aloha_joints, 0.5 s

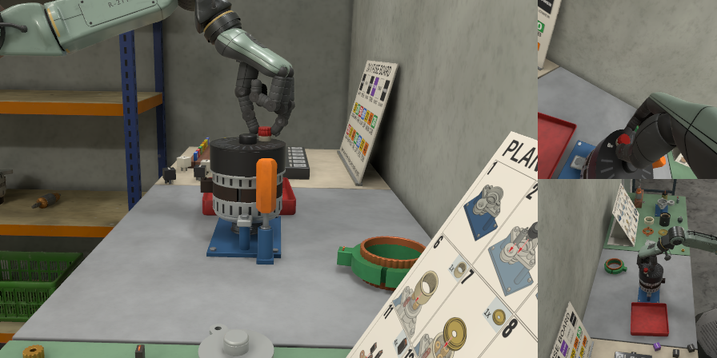R joints 13 14 96 -17 -77 27, 640 -169 196, -1 0 -100, 76 -65 0, 8, tips 21 37 149, 21 75 149, 8 53 78, -13 49 70. Torso joints 817. Base. Camera 237 -950 323, 45 86 -25, 89 -46 2
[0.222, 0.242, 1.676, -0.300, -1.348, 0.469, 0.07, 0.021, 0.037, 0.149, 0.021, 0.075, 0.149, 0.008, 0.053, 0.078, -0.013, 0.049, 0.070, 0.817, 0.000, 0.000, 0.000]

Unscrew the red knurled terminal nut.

[0.305, 0.224, 1.700, -0.069, -1.280, 0.107, 0.09, 0.021, 0.035, 0.149, 0.021, 0.076, 0.150, 0.008, 0.053, 0.080, -0.013, 0.048, 0.072, 0.817, 0.000, 0.000, 0.000]
